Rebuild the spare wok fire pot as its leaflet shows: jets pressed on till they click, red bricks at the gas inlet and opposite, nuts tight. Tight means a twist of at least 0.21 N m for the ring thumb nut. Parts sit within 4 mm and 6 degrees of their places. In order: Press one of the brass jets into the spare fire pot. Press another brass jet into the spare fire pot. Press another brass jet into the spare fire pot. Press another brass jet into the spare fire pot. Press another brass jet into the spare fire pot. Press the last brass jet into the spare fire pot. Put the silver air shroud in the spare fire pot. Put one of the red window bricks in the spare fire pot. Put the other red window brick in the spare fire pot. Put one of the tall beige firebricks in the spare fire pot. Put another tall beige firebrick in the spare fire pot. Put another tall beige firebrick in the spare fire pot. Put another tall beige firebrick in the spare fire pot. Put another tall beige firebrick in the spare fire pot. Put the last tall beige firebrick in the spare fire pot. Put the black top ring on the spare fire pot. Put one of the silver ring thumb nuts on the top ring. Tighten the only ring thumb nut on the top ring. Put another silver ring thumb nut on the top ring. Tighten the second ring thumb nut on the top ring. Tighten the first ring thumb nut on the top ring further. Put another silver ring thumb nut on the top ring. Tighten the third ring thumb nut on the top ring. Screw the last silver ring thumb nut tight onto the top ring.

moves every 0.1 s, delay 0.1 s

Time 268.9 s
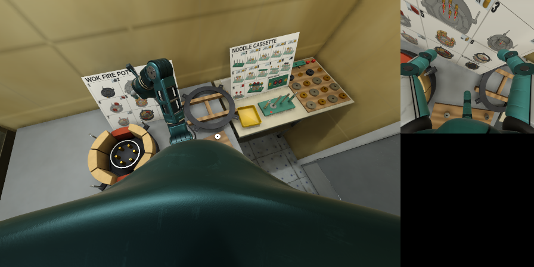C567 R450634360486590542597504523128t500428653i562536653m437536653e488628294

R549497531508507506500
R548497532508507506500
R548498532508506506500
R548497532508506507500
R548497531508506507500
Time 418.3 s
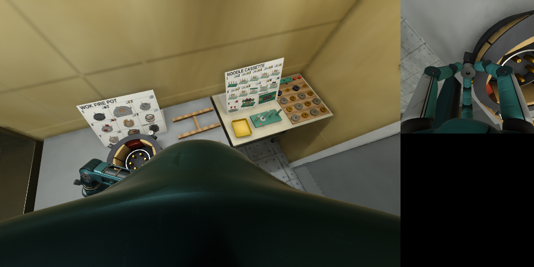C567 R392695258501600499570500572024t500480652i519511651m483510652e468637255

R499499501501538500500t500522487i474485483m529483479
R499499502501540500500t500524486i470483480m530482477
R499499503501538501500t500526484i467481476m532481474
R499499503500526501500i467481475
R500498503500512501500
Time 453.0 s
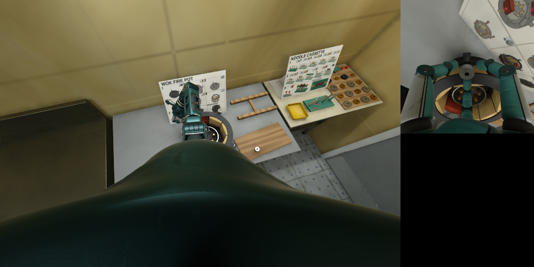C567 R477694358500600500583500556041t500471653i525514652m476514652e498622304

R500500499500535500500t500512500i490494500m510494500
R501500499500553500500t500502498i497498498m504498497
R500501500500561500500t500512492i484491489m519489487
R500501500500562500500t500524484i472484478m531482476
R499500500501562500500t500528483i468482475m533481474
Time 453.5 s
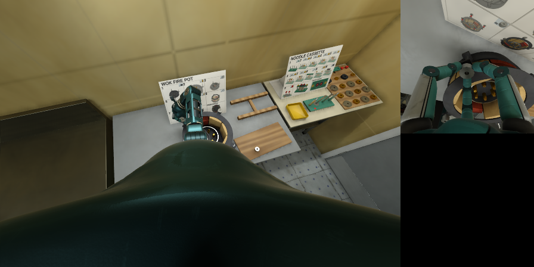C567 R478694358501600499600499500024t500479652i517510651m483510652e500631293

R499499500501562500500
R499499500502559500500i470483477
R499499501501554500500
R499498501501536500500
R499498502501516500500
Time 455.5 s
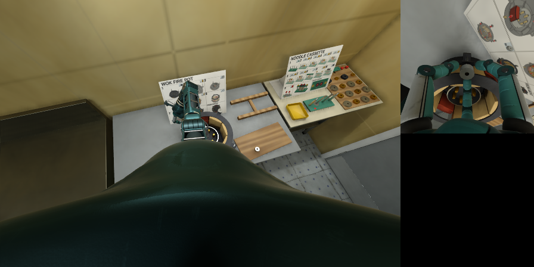C567 R477694358500600501580500560035t500474652i522513652m477513653e498621305

R501500500500549500500t500504498i494497497m508496496
R501500500500560500500t500512493i485491491m518490489
R500501500500562500500t500521487i475485482m528484480
R500500500500562500500t500527483i468481474m533481473
R500499500501562500500t500527483i467481473m534480472
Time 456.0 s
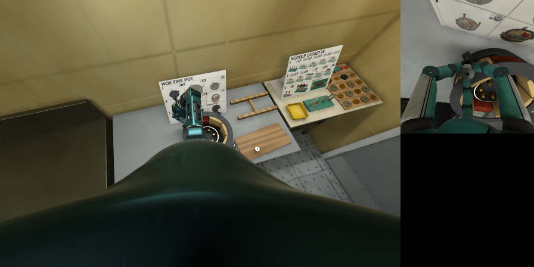C567 R478695358501600499599499485023t500480652i517510652m483510652e500632291

R500499500502560500500m533481473
R500499500501556500500
R500498500501538500500t500514493i482489489m519489489
R500498500501510500500t500500501i499500500m500500501
R500499500501481500500t500499500i501500500m499500500
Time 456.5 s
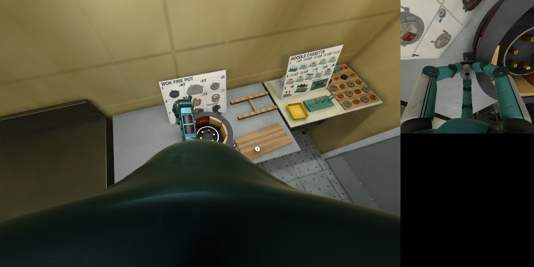C567 R478695358500600499544499410022t500481651i517510652m483510652e498639278

R501499500500460500500t500499500m499500500
R501500500499448500500t500498499i501500499m499500499
R500500500499441500500t500498499i501501499m499501499
R500500500500438501500t500492500i507504500m494504499
R500500500500438501500t500492501i507504501m494504500
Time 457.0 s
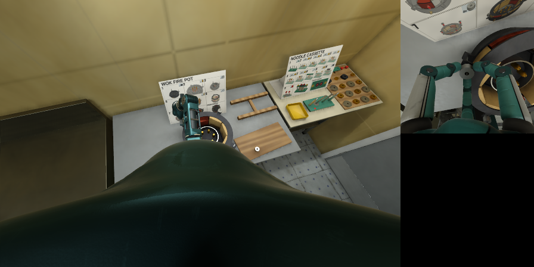C567 R478695358501600500585499447028t500477651i519511652m481511652e500635285

R500500500499438501500t500495501
R499500500499438500500
R499499500499451500500t500504500i496498500m503498500
R499499499499480500500t500509500i491495500m509495500
R500499500499512500500t500511500i490494500m510494500
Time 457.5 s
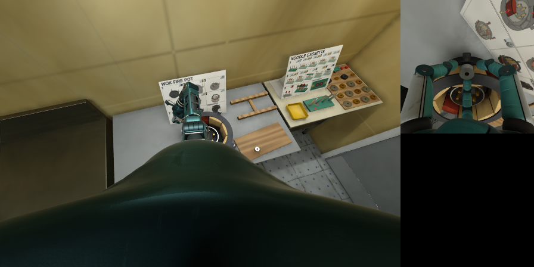C567 R478695358500600501582499557041t500471652i525514652m476514652e498622304

R500500499500540500500t500511500i489494500m510494500
R501500499500555500500t500502499i496498498m504498498
R501500499500561500500t500512493i485491490m517490489
R500501499500563500500t500522486i473484478m528484478
R500500499501562500500t500528483i467481473m533481473
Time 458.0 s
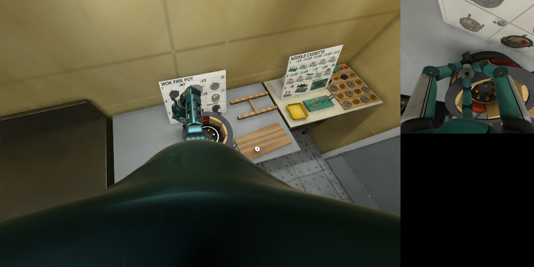C567 R478695358501600499600499496024t500479652i517510652m483510652e500631293

R500499499501561500500t500526484
R500498499501558500500i469482475
R499498499502550500500t500519489i475486483m526485482
R499498500502525500500t500507497i491495495m510494495
R499498500501496500500t500499500i500500501m500500501
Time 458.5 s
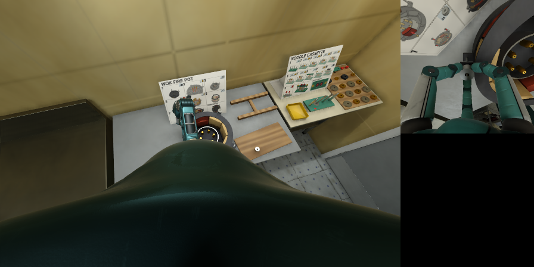C567 R478695358500600499548499412022t500481651i516509651m483510651e498639278

R499499500500470500500t500499500i501500500m499500500
R500499500500453500500t500499500i501500500m499501500
R500500500500443500500t500499500i501500499m498501499
R500500500500440500500t500495500i505503499m495503499
R500500501500439500500t500492501i507504500m494504500
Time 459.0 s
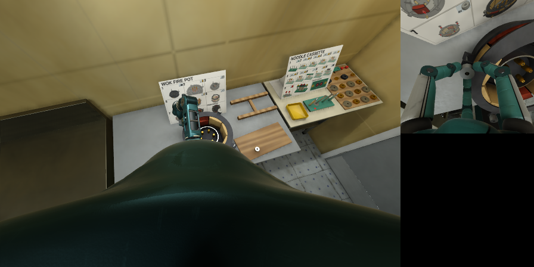C567 R478695358500600499579500439027t500478651i519511652m481511652e500636284

R500500501500438501500t500495501i508504500
R500499501500438500500t500497501i504502501
R500499500499441500500t500501501i500500501m500500501
R500499500499465500500t500507500i493496501m506497501
R500499500499496500500t500513500i490494500m510494500
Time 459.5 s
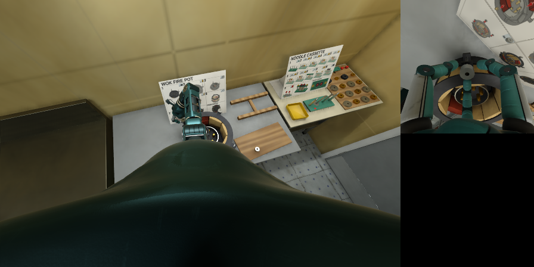C567 R477695358500600501585499552042t500471653i526515652m475515652e499623303

R501500500500528500500t500513500i489494500m511494500
R501500500500549500500t500503499i496498499m503498499
R501500499500559500500t500511493i487492492m515491491
R501501499500562500500t500522486i474485481m528484480
R500500499500563500500t500530481i466480472m534480472
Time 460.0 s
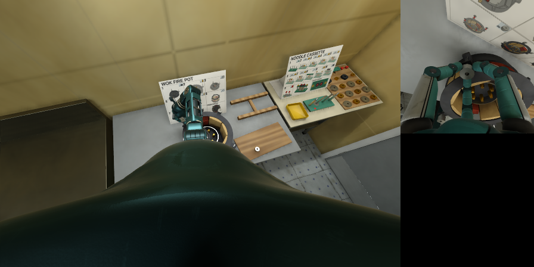C567 R478695358500600500598500518025t500479653i518510653m481511653e500630295

R500499499501562500500t500528482i467481474m534480473
R500499498501560500500t500527483
R500499498501557500500i468482475
R499498499502543500500
R499498499502522500500
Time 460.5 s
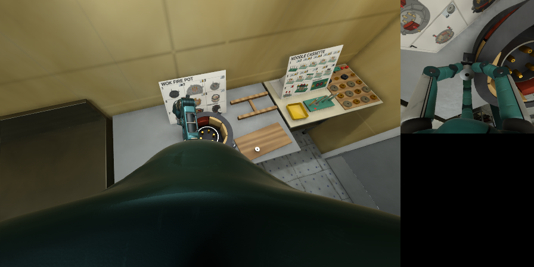C567 R478695358500600498554499416021t500482651i516509651m483510652e498638279

hold
hold
hold
R499498499500493499500t500514493i482490490m519489489
R499498499500482499500t500499500i499500500m501500500
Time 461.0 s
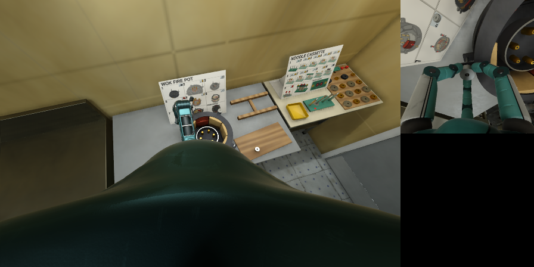C567 R478695358499600500537500407021t500482651i516509651m483510652e498639277

R499499499500466500500i501500500m499500500
R500499499500452500500t500499500i501500500m499501500
R500500499500444500500t500499499i501500499m499501499
R500500500500440501500t500499499i501501499m498501500
R500500501500439501500t500494500i506504500m494504500
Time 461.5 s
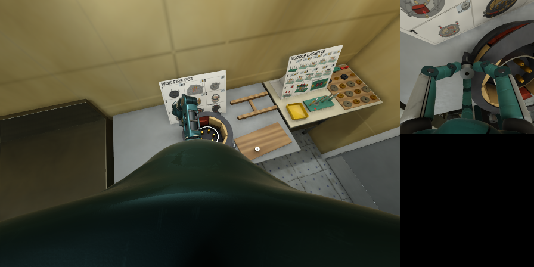C567 R478695358501600499586499448027t500478652i519511652m481511652e500636283

R500499502500438501500t500492501i508504501
R500499501500439500500t500494501
R500499501500441500500t500501501i500500501m501500501
R499499500499465500500t500508500i493496500m507496500
R500499500499496500500t500512500i490494500m510494500
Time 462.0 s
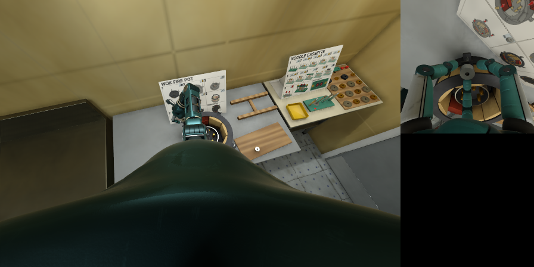C567 R478695358500600501586499552042t500471652i526515653m475514652e499623302

R501500500500528500500t500512500i489494500m511494500
R501500500500549500500t500501499i498499499m502499499
R501500500500559500500t500509494i489494493m513493492
R500501500500562500500t500520488i476486483m525485482
R499500500501563500500t500529482i468481474m533481473
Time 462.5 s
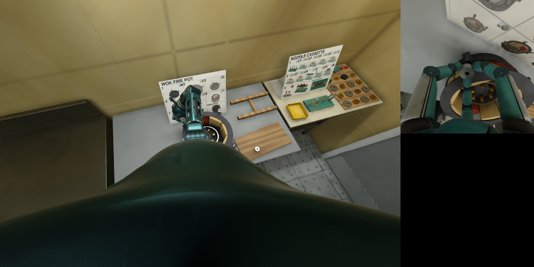C567 R478695358500600499600500507024t500479652i517510652m483510652e500630295

R499499500501562500500i469482476m532481475
R499499500501559500500i470482477m531482476
R499499501501556500500
R499498501502538500500t500515493i484490491m517490490
R499498501502510500500t500499500i499500500m501500500
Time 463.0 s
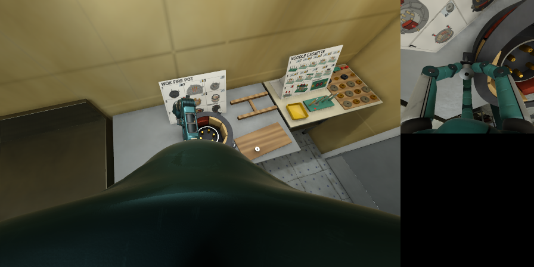C567 R478695358500600499554499416021t500480651i516509651m484509651e498638279

R500499501500482499500i501500500m499500500
R500499501499460499500t500499500m499501500
R500500501500447500500t500499499i501500499m499501499
R500500501500441501500t500498499i501501499m498501499
R500500500500439501500t500493500i506503500m494504500
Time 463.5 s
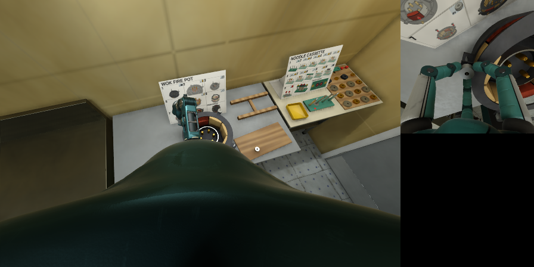C567 R478695358501600500579499439027t500477652i519511651m481511651e499637282

R500499501500438500500t500493501i507504501m492504501
R500500500499438500500t500496501
R500500500499438500500m498501501
R499499500499450501500t500503501i497498501m503498501
R499499500499480501500t500509501i492495501m509495501
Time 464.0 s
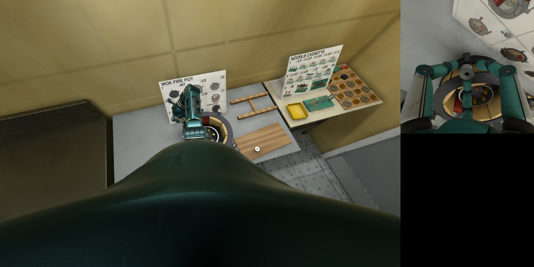C567 R478695358500600501594499533042t500470652i525514652m474515652e499625301

R500499499499513500500t500512500i491495500m510494500
R501500499499540499500t500513500i489494500m511494500
R501500499500555499500t500505497i493496497m508495496
R501500499500561500500t500513492i484491490m519489488
R500501499500562500500t500522486i474485481m528484479
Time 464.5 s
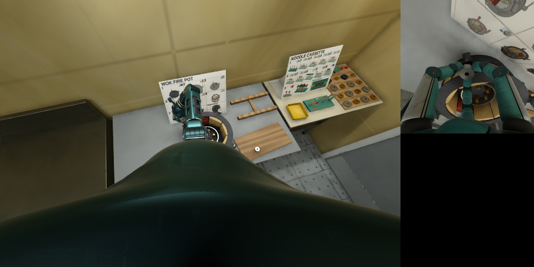C567 R477695358501600500598499518024t500479654i517510654m481511654e500628297

R499500500501563500500t500528483i469482475m532481474
R499499499501561500500t500529482i468482474m533481473
R499499500502558500500i469482475m533481474
R499498500502550500500t500522488i475486483m526485482
R499498501502525500500t500508497i491495496m510494496
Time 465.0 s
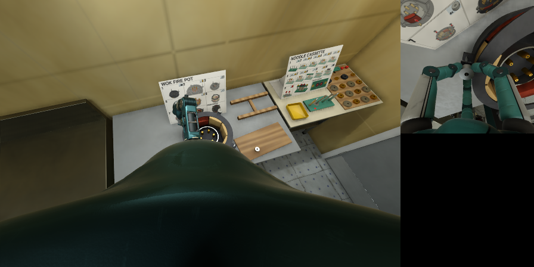C567 R478695358500600499569499428021t500480652i516509651m483510652e499638279

R499498501501496500500t500499500i501500500m499500500
R499499501500469499500t500499500
R500500501500453499500t500498499i501500499m499501499
R500500501500444500500i501500499m498501499
R500499501500440501500t500495500i504503500m495503500
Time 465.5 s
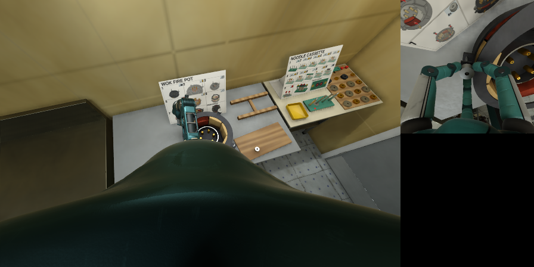C567 R478695358501600500573499431027t500477652i518511652m482511652e499638281

R500499501500438501500t500492501i507504501m493504501
R500500501500438500500t500494501
R500500501500438500500t500498500
R500499500499440500500t500502500i499499500m501499500
R500499500499465500500t500508500i493496500m507496500
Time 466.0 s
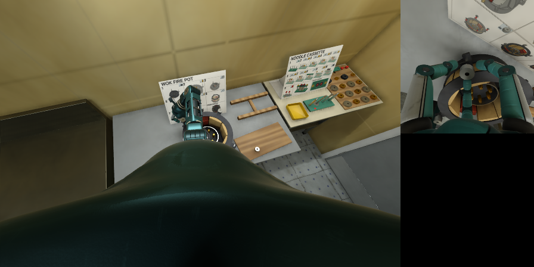C567 R478695358500600501594499533042t500470652i525514652m475514652e499626299

R499499500499497500500t500512500i490494500m510494500
R500500499500528500500t500512500i490494500m511494500
R501500500500549500500t500501499i498499498m503498498
R501501499500559500500t500508494i489494492m514492491
R500501500500562500500t500519488i476486483m526485481
